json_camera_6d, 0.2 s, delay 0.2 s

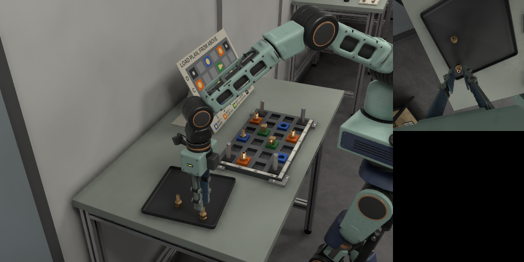R 15 192 1203, 5 85 53, 50 -48 72, 24. Base. Camera 871, -4 -85 -53
{"arm": {"position": [0.015, 0.192, 1.203], "rotation": [-0.866, -0.230, 0.444, 0.497, -0.482, 0.721], "gripper": 0.024}, "base": [0.000, 0.000, 0.000]}

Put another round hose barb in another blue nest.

{"arm": {"position": [0.016, 0.213, 1.216], "rotation": [-0.862, -0.239, 0.447, 0.505, -0.475, 0.721], "gripper": 0.000}, "base": [0.000, 0.000, 0.000]}
